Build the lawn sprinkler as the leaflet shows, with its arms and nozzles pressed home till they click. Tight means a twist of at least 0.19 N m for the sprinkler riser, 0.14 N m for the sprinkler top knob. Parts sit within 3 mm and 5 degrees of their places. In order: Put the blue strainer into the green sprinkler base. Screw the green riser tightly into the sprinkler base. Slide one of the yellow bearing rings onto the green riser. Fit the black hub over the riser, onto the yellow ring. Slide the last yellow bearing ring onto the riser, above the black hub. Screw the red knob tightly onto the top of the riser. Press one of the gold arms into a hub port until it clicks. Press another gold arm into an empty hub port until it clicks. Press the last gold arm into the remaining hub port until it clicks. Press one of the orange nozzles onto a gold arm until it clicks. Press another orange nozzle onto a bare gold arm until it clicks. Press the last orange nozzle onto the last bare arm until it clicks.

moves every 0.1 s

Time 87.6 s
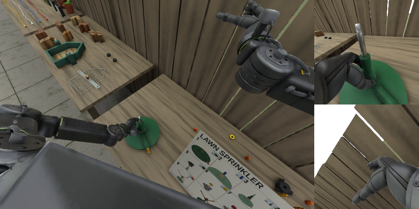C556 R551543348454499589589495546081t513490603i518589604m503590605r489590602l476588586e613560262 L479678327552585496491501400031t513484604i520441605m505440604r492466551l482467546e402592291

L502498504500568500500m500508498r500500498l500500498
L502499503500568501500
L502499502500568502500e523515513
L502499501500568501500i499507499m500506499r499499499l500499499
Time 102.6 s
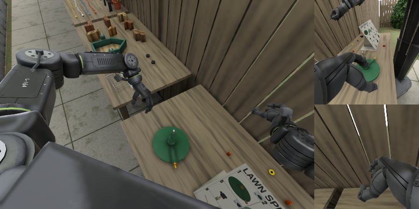C556 R592607313473555579596504529025t513513590i513565591m505537562r492534555l482533550e626571213 L482637333479586453408500540053t513494605i520428605m505428605r492466555l482467550e422568319

R536556468484505497500t500501500
R536556468484505497500
R536555468485505496500
R536555468485504496500
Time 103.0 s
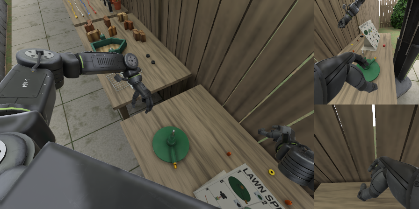C556 R605627302480570569597505523024t513514590i513565591m505537562r492534555l482533550e626569206 L482637333479586453408500540053t513494605i520428605m505428605r492466555l482467550e422568319

R536555469484504496500
R536556469484505496500
R536556469484505496500e498509502
R535555469484505496500e498510506
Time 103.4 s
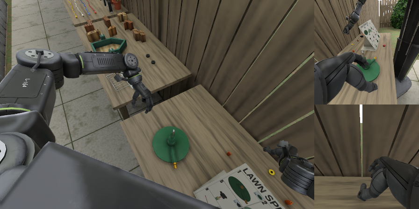C556 R618647291487582556598504517024t513514590i513565591m505537562r492534555l482533550e625570204 L482637333479586453408500540053t513494605i520428605m505428605r492466555l482467550e422568319

R535555468484505496500
R536555469485505496500
R535555469485505496500
R533551471486505496500
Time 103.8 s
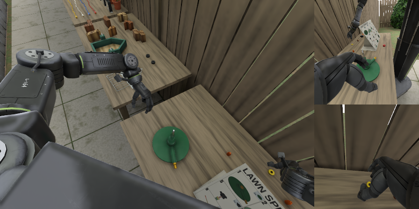C556 R631668280493591540599503511024t513514590i513565591m505537562r492534555l482533550e624576207 L482637333479586453408500540053t513494605i520428605m505428605r492466555l482467550e422568319

R528545474487504496500
R521533481490503497500
R512520488494502498500
R505509494497501499500
